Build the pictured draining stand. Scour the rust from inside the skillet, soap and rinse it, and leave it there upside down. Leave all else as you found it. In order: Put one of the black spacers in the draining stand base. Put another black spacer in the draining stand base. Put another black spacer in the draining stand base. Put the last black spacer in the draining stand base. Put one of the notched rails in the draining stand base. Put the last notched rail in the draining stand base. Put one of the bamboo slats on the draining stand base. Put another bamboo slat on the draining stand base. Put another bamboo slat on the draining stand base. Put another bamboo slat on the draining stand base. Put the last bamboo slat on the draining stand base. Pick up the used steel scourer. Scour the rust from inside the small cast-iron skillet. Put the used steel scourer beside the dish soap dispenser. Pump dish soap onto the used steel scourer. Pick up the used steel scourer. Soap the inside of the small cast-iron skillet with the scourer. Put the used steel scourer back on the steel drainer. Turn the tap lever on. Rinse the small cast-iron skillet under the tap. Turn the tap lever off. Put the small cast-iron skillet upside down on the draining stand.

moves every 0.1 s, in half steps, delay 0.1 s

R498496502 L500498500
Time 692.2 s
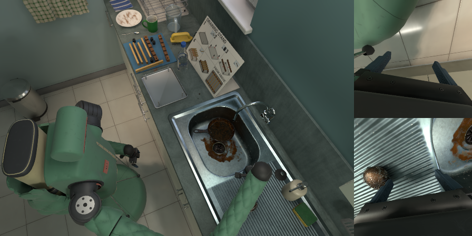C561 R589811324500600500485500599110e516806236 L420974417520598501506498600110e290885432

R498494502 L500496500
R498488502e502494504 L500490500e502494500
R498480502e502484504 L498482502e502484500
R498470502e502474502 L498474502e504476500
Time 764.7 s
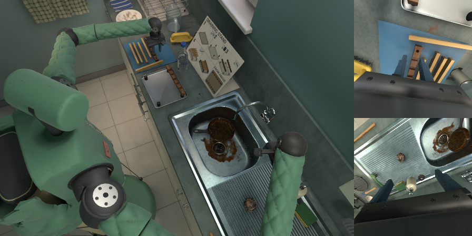C561 R589733322500600500486500599110e548727213 L465800548500600500407500462031e342743515

L455504575500502500500
L465500558500502500497
L481498532
L493498508
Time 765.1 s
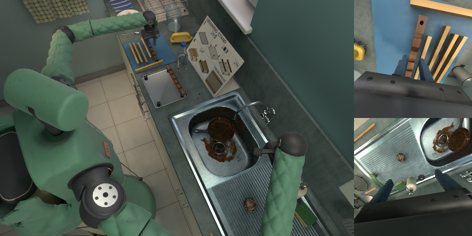C561 R589733322500600500486500599110e548727213 L458801561500600500407500463029e339740515

hold
hold
hold
hold
hold
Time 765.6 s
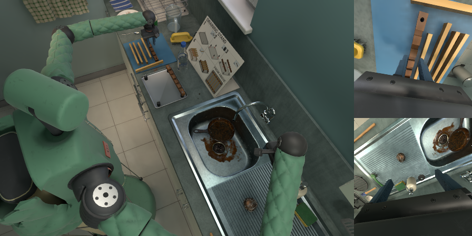C561 R589733322500600500486500599110e548727213 L458801561500600500407500463028e339740515

hold
L500494496
L501492493
hold
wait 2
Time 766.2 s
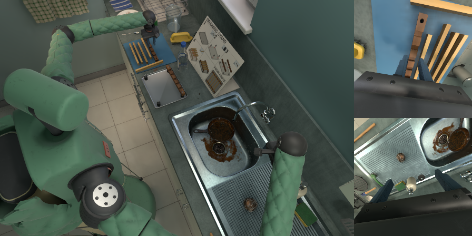C561 R589733322500600500486500599110e548727213 L458801561500600500407500463028e339740515

hold
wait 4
L498518496e513512500
L498540496
L498544496
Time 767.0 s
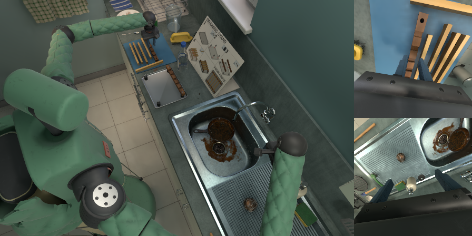C561 R589733322500600500486500599110e548727213 L458805561500600500407500463028e339741515

L498536496
L498530496
L500526496
L498514496
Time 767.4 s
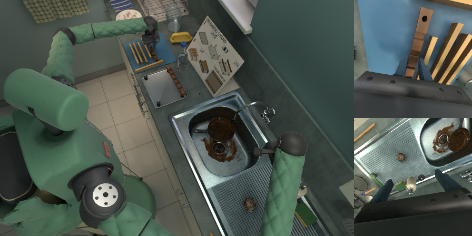C561 R589733322500600500486500599110e548727213 L458813560500600500407500463028e340744514

L499502498
hold
L499496498502500499472
hold
hold
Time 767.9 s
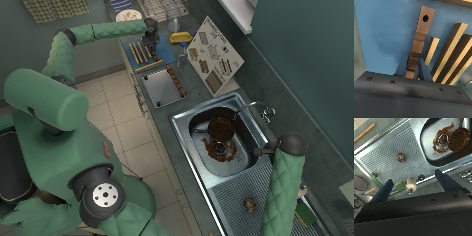C561 R589733322500600500486500599110e548727213 L458814560500600500407500463021e340744514

hold
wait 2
L498474496
L499450494
L502434477
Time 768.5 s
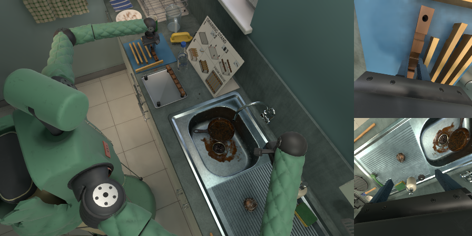C561 R589733323500600500486500599110e548727213 L458811560500600501407500463021e339742515

L506434450
L510450423
L511474407
L513490397498498501500
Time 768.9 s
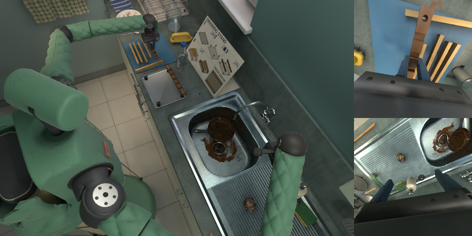C561 R589733322500600500486500599110e548727213 L460800549500600501407501463021e336738515

L515494398
L515496393
L513496393
L513496393500498500500e520522499
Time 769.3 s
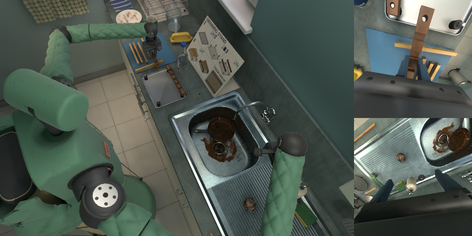C561 R589733322500600500486500599110e548727213 L463800527500600501407500462021e336740514

L513496393
L514496396
L514498396
L513496394
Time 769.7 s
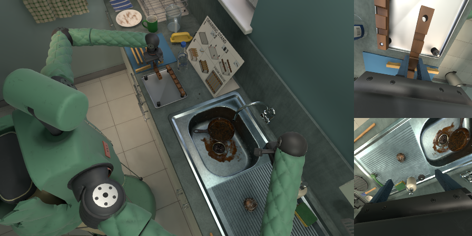C561 R589733322500600500486500599110e548727213 L466799505500600501408500461021e340745514

L513496397499498498500
L513498394
L513498399
L511496407
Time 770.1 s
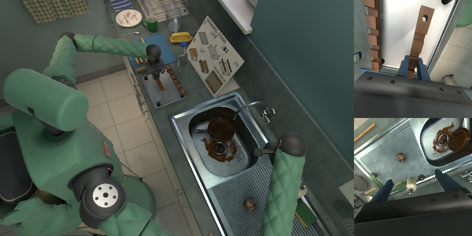C561 R589733322500600500486500599110e548727213 L469799483501600501408501461021e347754512

L508496424498498501500
L504498455
L499498485500500500500
hold
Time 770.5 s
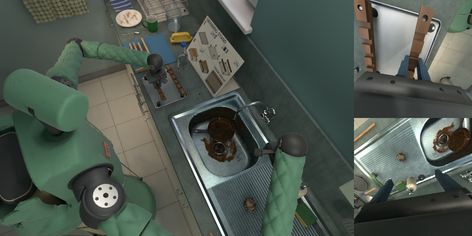C561 R589733322500600500486500599110e548727213 L471799470500600500408500460021e352759511

hold
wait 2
L498498501
hold
L498498501
